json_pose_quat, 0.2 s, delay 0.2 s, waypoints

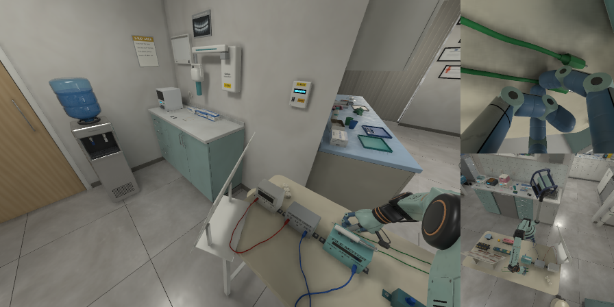R 515 -271 865, 20 39 -90, 41 80 44, 17, tips 0 28 102, 9 6 138, -9 6 138. Base. Camera 62 217 1521, 85 7 -52, 8 -100 0
{"arm": {"position": [0.515, -0.271, 0.865], "rotation": [0.051, 0.230, 0.947, 0.218], "gripper": 0.017, "thumb": [0.000, 0.028, 0.102], "index": [0.009, 0.006, 0.138], "middle": [-0.009, 0.006, 0.138]}, "base": [0.000, 0.000, 0.000]}

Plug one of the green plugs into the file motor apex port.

{"arm": {"position": [0.516, -0.270, 0.869], "rotation": [0.049, 0.230, 0.947, 0.218], "gripper": 0.016, "thumb": [0.000, 0.027, 0.102], "index": [0.009, 0.007, 0.138], "middle": [-0.010, 0.007, 0.138]}}
